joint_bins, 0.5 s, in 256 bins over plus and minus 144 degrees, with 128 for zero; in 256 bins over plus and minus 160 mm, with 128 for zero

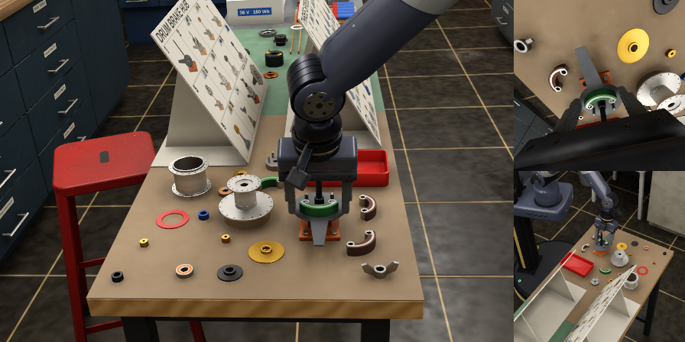R joints 25 42 92 -22 46 -82, 444 -248 54, -8 -26 -96, 95 -31 1, 71. Torso joints 518. Camera 681 545 573, -16 -86 -48, -97 22 -7

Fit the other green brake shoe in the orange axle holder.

125 124 128 129 133 128 171 128
